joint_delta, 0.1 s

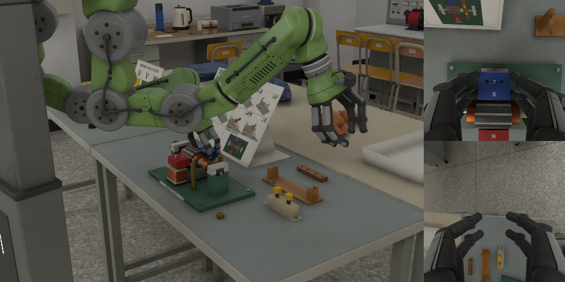R joints 55 -8 85 55 129 137 -94, 374 -614 1121, 25 -35 -90, -94 15 -32, 41, tips 19 -29 147, 18 29 147, -18 29 147, -18 -29 147. L joints -32 -18 66 57 28 -108 144, 497 -32 897, 30 -6 -95, -21 -98 -1, 50, tips 19 33 146, 18 -33 146, -18 -33 146, -18 33 146. Torso joints 748. Base. Camera -551 -1173 1488, 64 69 -34, 72 -69 -2

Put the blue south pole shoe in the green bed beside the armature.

R500499500500500500500501t500501500i500500500m500500500r500500500 L499498497501497506498485t500476493i500535487m500535487r500465487 B500500500
